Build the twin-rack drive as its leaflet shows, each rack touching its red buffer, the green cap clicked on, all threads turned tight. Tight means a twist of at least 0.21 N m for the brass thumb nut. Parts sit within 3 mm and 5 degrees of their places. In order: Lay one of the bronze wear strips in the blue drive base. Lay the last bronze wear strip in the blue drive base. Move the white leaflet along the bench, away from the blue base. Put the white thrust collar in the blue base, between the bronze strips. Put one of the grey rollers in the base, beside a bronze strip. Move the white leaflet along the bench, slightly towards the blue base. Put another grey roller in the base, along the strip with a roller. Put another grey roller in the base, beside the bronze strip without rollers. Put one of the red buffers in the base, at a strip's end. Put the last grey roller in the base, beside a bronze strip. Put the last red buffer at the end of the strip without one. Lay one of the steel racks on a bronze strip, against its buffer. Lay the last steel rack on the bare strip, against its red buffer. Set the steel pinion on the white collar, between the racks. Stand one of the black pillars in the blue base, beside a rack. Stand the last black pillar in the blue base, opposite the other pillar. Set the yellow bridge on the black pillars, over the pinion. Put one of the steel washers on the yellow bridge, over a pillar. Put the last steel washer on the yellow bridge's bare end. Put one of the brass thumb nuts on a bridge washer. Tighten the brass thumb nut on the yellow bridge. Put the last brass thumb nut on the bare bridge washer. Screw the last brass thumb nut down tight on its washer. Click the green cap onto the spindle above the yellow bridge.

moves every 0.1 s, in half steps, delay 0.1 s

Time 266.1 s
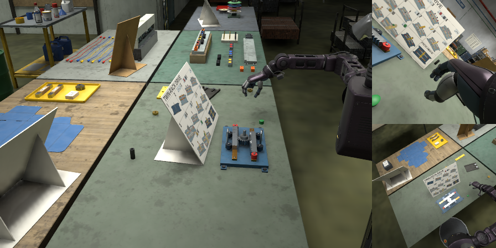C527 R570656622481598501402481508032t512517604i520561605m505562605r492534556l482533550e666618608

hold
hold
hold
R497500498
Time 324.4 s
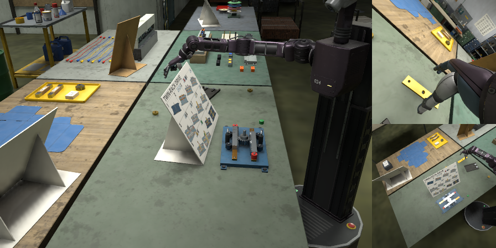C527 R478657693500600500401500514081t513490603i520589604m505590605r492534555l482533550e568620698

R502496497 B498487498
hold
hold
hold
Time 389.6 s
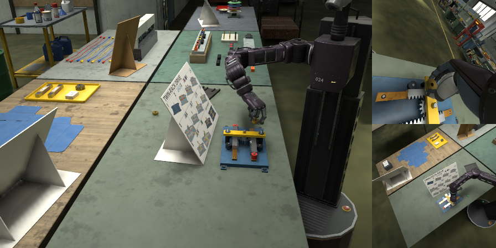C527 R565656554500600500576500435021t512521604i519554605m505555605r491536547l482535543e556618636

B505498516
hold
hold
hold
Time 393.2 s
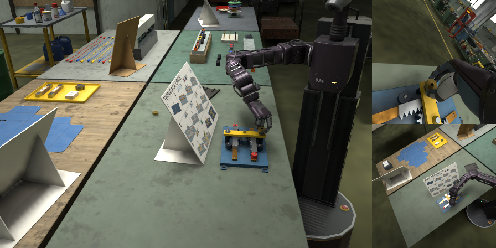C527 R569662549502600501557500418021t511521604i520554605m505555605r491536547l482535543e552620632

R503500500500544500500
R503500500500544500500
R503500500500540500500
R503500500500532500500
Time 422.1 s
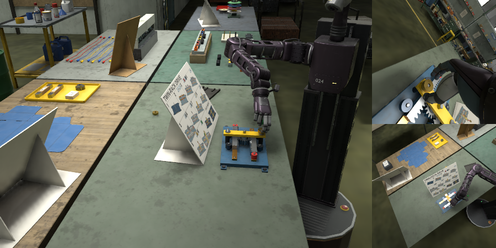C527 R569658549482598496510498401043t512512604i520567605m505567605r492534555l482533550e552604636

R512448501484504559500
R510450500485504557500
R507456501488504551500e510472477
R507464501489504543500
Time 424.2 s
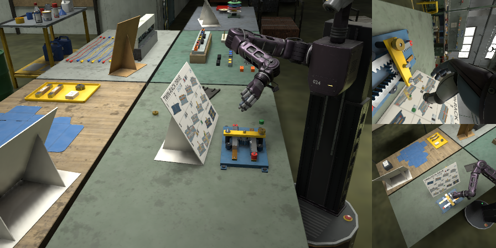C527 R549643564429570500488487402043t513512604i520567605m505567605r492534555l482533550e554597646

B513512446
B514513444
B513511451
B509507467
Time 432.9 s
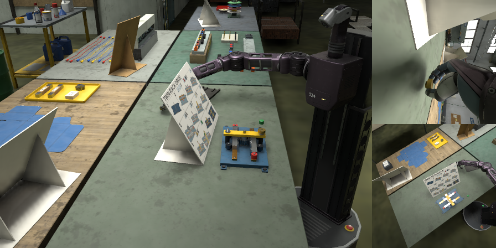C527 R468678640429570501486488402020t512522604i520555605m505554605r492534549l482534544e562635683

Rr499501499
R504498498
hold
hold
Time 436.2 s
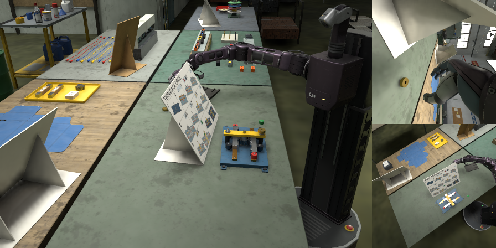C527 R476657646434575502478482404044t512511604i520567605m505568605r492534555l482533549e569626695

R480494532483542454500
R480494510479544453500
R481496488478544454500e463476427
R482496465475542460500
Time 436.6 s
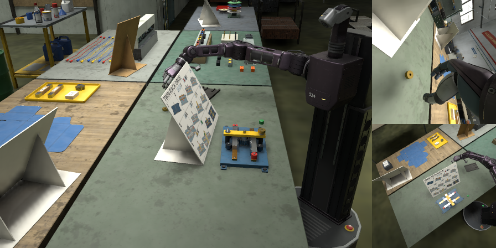C527 R472656653465594506444484418044t512511604i520567605m505568605r492534555l482533549e562622683

R484498452474538465500
R489512453477530474500
R494528462484522482500
R497554478491514493500
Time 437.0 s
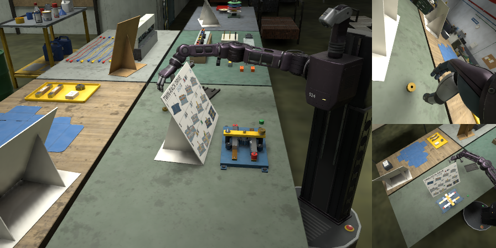C527 R470658644488599495424487437044t512511604i520567605m505568605r492534555l482533549e557622670

R500570490495506496500
R502566497
R503544500
R504520498
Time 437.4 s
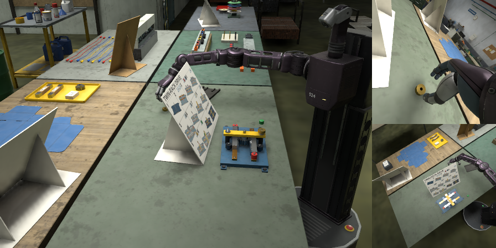C527 R469670642491599492421488440044t512511604i520567605m505568605r492534555l482533549e556628669

hold
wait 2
R503498500
hold
R503506500
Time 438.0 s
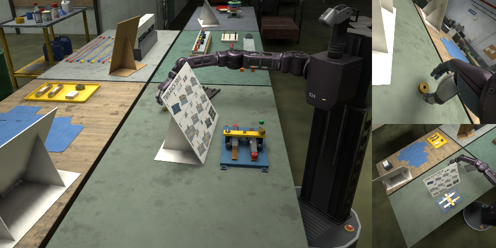C527 R469672642491599492421488440044t512511604i520567605m505568605r492534555l482533549e556628670

R503516500
R503528500502500501500
R501532498t501505501i500495500m500495500l501499501
R501530498
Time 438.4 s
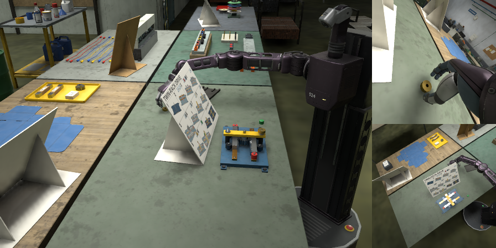C527 R469677642490599493421488440041t512512604i520566606m505566605r492534555l482533550e556631669

R500522497t500505500i500494500m500495500
R501512498t500505500i500494500m500494500
R504504498t500505500i500494500m500495500
Rt500504500i500494500m500494500
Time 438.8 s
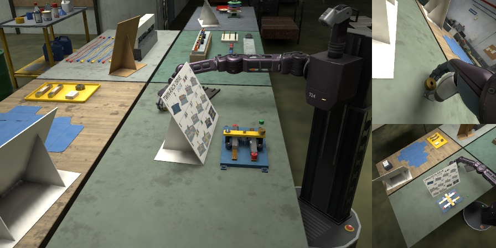C527 R469680642490599493421488440028t512518605i520558606m505559606r492534555l482532550e556633667

Rt500505500i500494500m500494500
Rt500500499i500499500m500494500
Rt501507499i499496499m500497499
Rt502518495i498491497m499494496r500500498l500500498
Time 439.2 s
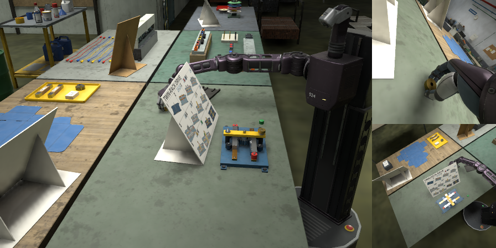C527 R469680642490599493421488440025t512518605i520556606m505555606r492534555l482532550e556633667

Rt503527491i498487496m499490495
Rt503528490i498486495m499488495r500500497l501500498
R503490500i498485495l501500498
R503476500r500500498
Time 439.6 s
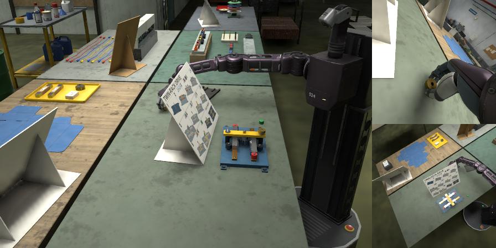C527 R469680642490599493421488440021t513521604i520555605m504555605r492534552l483533548e556633668

R503450500499500502500r500500498l500500498
R504420498t502527490i498486495r500500498l500500498
R506392499498500503500e505442509
R506372499495500506500r500500498l500501498
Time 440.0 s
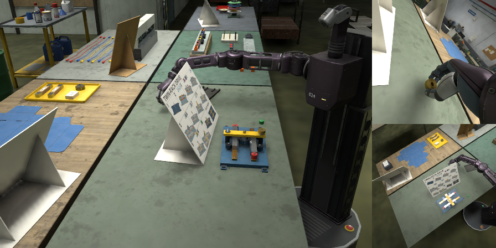C527 R469667642489599492421487440021t512521604i521554605m504555605r492534550l482533545e556626669

R504360501493500509500
R504360501491500511500
R506362499489500514500r500501499l500501499
R507362501486500517500
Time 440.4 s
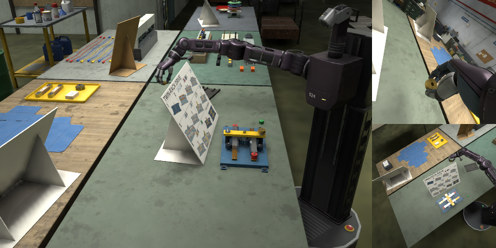C527 R468639642482597486422477441021t512521604i521554605m504555605r492534549l482534544e558614670

R507364501487500520500
R508368499487500520500
R514384488486496517500r499501499l500501499
R525406474489488514500
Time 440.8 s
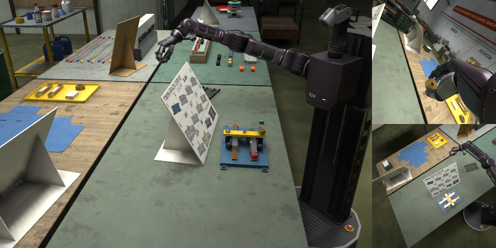C527 R469613641470592477427462444021t512521604i521554605m504555605r492535548l482535543e560605668

R539438454493480509500e514478518
R554466431496470505500e515490530
R569486412499462502500e509502530
R581496398499456502500e503508522
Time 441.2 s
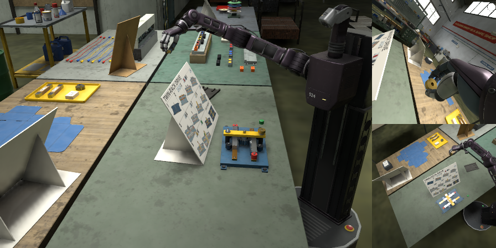C527 R479605629471590468440457432021t512521604i521554605m504555605r491535547l482535543e563603673

R583500392498454499500e501506506
R585500389498452499500
R585498389498450499500
R586500387500450500500
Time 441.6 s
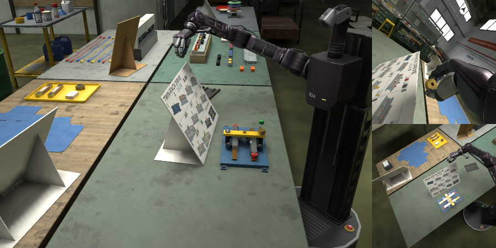C527 R495605607482590460464456417021t512521604i521554605m504555605r491535547l482535543e562604672

R582502389500452500500
R584500388498452499500e488496447
R584500388498452499500e488494437
R584500390500452500500e490494429
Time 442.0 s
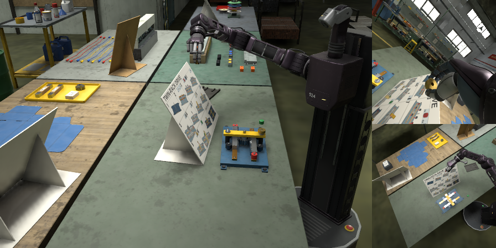C527 R509605588494590457489456411021t512521604i521554605m504555605r491535547l482535543e560604665

R585500389500452500500e490498416
R582498389500454497500e497498404
R576504397501458498500e501500402
R567516412503462500500e507504411
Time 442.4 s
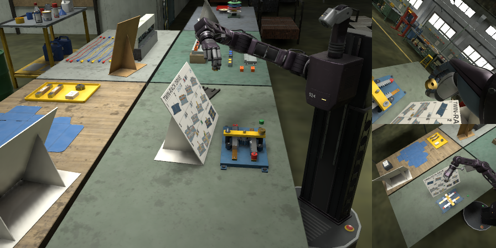C527 R527605564510590458521457412021t512521604i521554605m504555605r491535547l482535543e559603644

R552538434506472502500t504527490i497486495m501487494r500501499
R535566456512482504500
R520594478515490507500
R511618489521496509500
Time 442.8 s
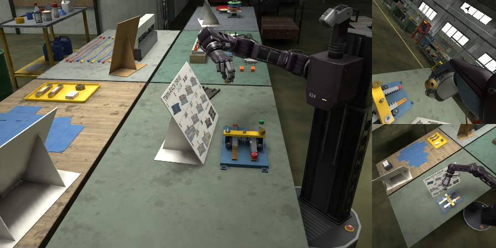C527 R535617554514593466535464414021t512521604i520554605m506555605r491536547l482535542e559607636

R507630495523500510500e484538510
R504634495524500509500e491536505
R504626498521500509500e492534501
R504614498521500509500
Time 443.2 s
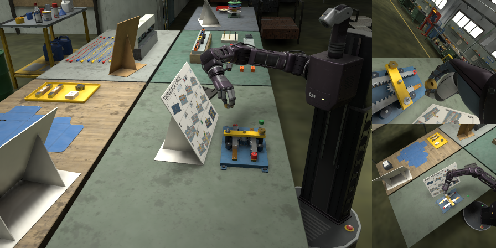C527 R535644554508598481537480409021t512521604i520554605m506555605r491536547l482535542e556614637

R504590498515500507500
R504562498509500505500
R503534500
hold
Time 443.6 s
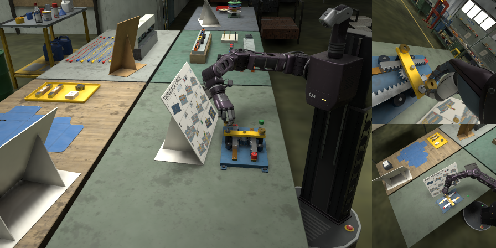C527 R535658554505599489537488408021t512521604i520554605m506555605r491536547l482535542e556620636

hold
R503498500
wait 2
R506500499503500500500
R507502498504500501500
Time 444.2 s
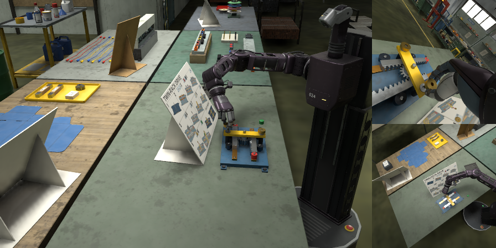C527 R535658554505599489537488408021t512521604i520554605m506555605r491536547l482535542e556620636

R508504496506500499500
R507504495506500499500
R505506497
R503506500502500501500
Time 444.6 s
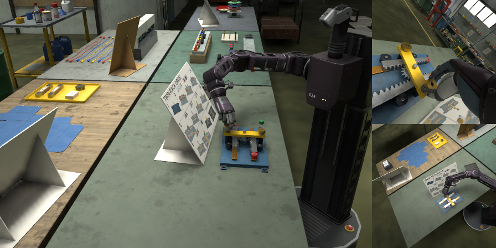C527 R536659553505600492537491408021t512521604i520554605m506555605r491536547l482535542e556620635

R504506501
R503508500t504527490m499488495
hold
hold
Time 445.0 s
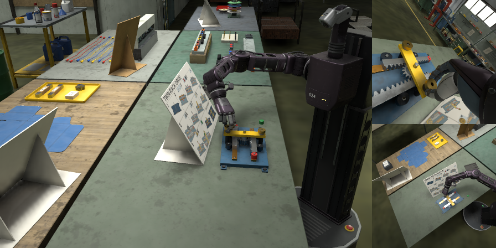C527 R536661553505600493537491408021t512521604i520554605m506555605r491536547l482535542e556620634

hold
R503502500
R503506500
R504504498499506502500
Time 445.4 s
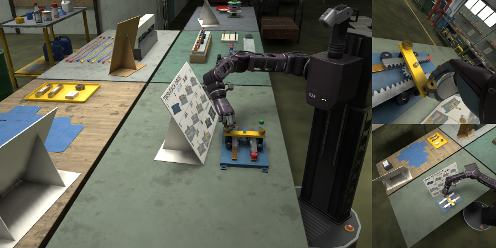C527 R536662554505600493537491408021t513521604i520554605m506555605r491536547l482535542e556621634

R504500498499512502500
R504500498500524500500e500482526
R504500498500534500500
R504500498500542500500
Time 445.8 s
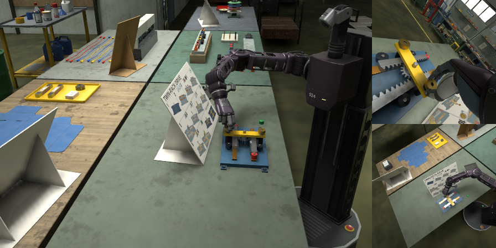C527 R536662554503600492523491403021t512521604i520554605m506555605r491536547l482535542e556618638

R504500498500544500500
R504500498500546500500
R504500498500544500500
R504500498500544500500e514446501
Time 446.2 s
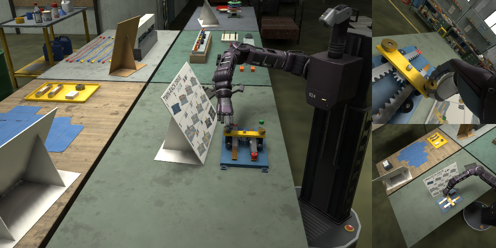C527 R536662554500600491493491401021t512521604i520554605m506555605r491536547l482535542e557611643

R503500500500540500500
R503500500500532500500e512464494
R503500500500520500500t504521493i498490497m499491496
R501500498500510500500t502507498i499497499m500497499
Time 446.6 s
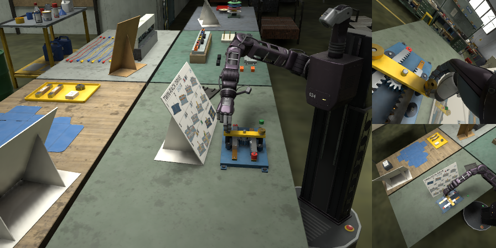C527 R536662554499600491472491404021t511521604i520554605m506555605r491536547l482535542e559603642

Rt500499500i500501500m500501500
Rt500497500i500503500m500503500
R503500500t500496500i500505500m500505500
Rt501492500i500511500m500510500r500499503l500499503
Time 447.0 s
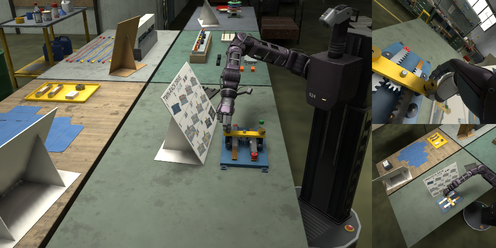C527 R536662553499600491470491405028t511517604i520558605m506558605r491536547l482535542e559602642

Rt501494500i500508500m500507500l500499502
Rt501498500r500498505l501498505
Rr500499503l500499502
Rl501498503
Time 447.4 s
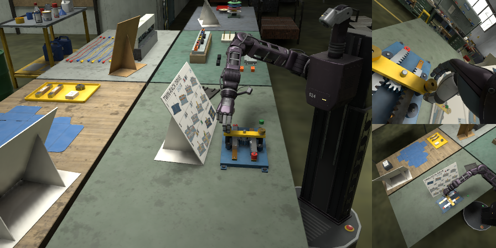C527 R536662554499600491470491405040t512512604i520565605m506565605r491534552l482533547e559602642

R502500497502502501500r500500502l501499502
R499498489511502499500
R498498480518500496500r500500502l500500501
R510498475r500500502l500500501
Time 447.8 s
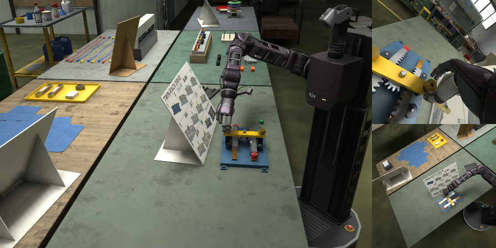C527 R535662552500600498469498405040t512512604i520565605m506565605r491534554l482532549e560603637

R518498474506500499500
R518498471t501504500
R506498467500500500500t502506500l500501501
R490498467t502508500
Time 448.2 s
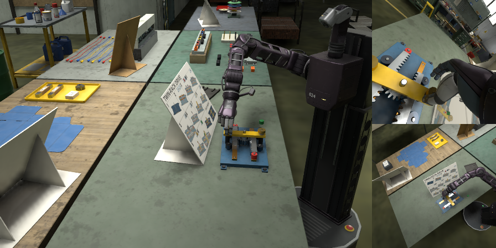C527 R538662547500600500469501405046t513507605i520565605m506565605r491534555l482532550e561603632

R478500473t500510500
R469500488t497510499
R465500506t494507499
R473500522t493503499
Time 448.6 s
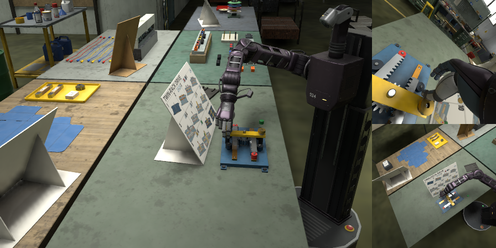C527 R534662543501600500469501405035t518517604i520565605m506565605r491534555l482533550e561606628

R482500532t492498500
R497500536t493493501
R513502536t495489502
R529502525t499487502
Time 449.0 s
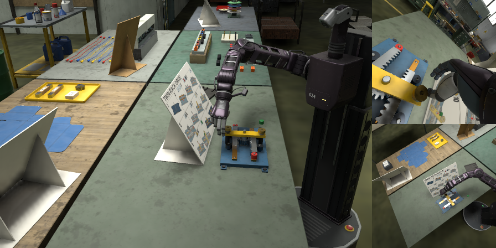C527 R531662550500600500469500405031t508522603i520565605m506565605r491534555l482533550e559606634

R537500511t502488501
R536498493t505491501e507480498
R532498479t507495501
R519498469t505499500
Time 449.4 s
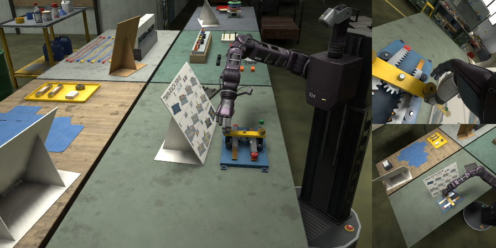C527 R537662550500600500469500405046t510506605i520565605m506565605r491534555l482533550e560603635

R505500468t504503500
R489500471t503505500
R477500477t500507500
R469500491t498507500
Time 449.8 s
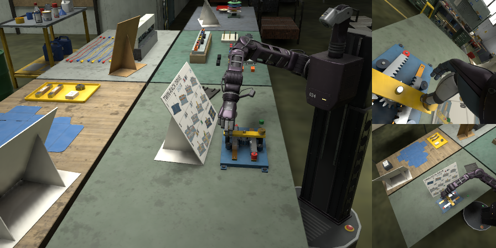C527 R536662544501600500469500405046t519507605i520565605m506565605r491534555l482533550e561606629

R468500505t495508499
R471500521t493506500
R480502532t491501500
R495504539t489495500
